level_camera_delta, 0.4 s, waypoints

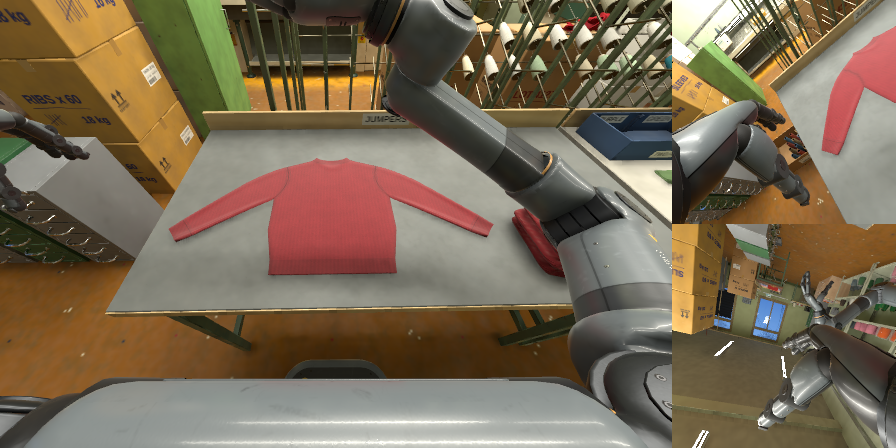R -68 -13 400, -53 -79 31, -85 47 -25, 96, tips 17 -13 122, 29 106 123, 6 107 125, -18 107 121. L -454 234 272, 0 100 0, 0 0 -100, 96, tips 17 13 122, 29 -106 123, 6 -107 125, -18 -107 121. Base. Head 0 53. Camera 482, 0 80 60, 100 0 0

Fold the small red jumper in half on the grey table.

R614545593400505547500t500500500i500500500m500500500r500500500 L500500500500500500500 B500500500
